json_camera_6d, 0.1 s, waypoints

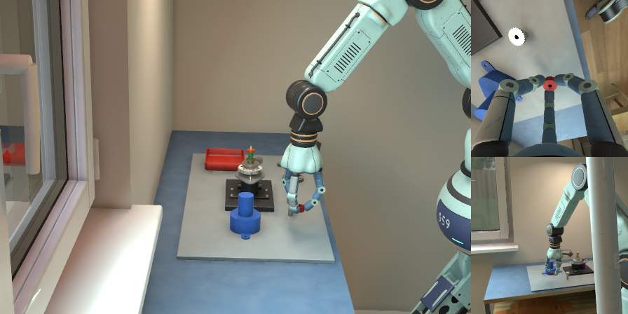R 146 110 1799, -3 94 34, 57 30 -76, 18, tips 0 -17 146, 15 9 146, -15 8 146. Base. Camera 781, 3 -94 -34
{"arm": {"position": [0.146, 0.110, 1.799], "rotation": [0.818, -0.168, 0.549, 0.574, 0.297, -0.763], "gripper": 0.018, "thumb": [0.000, -0.017, 0.146], "index": [0.015, 0.009, 0.146], "middle": [-0.015, 0.008, 0.146]}, "base": [0.000, 0.000, 0.000]}

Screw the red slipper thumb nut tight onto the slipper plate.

{"arm": {"position": [0.100, 0.032, 1.857], "rotation": [0.641, -0.241, 0.729, 0.767, 0.241, -0.595], "gripper": 0.004, "thumb": [0.000, -0.009, 0.142], "index": [0.005, 0.003, 0.141], "middle": [-0.005, 0.003, 0.140]}, "base": [0.000, 0.000, 0.000]}
